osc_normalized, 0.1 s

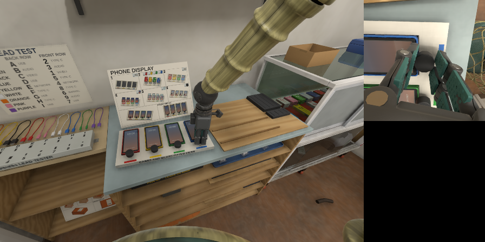R 591 -79 902, 0 0 -100, -100 2 0, 30. Base. Camera 135 0 1389, 76 0 -65, 1 -100 0

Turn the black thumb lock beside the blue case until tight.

[0.000, 0.004, 0.000, 0.002, 0.000, 0.005, 0.27, 0.000, 0.000, 0.000]
